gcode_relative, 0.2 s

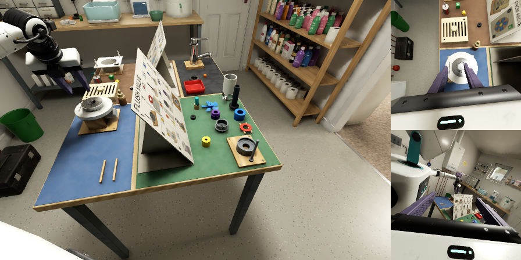R 272 -198 453, 19 98 -7, 95 -16 27, 128. L 537 648 177, 35 28 -90, 62 -78 0, 50. Base. Camera 147 30 524, 67 27 -69, 37 -93 0

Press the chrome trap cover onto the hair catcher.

T2 G91 G1 X-36.5 Y11.9 Z24.4
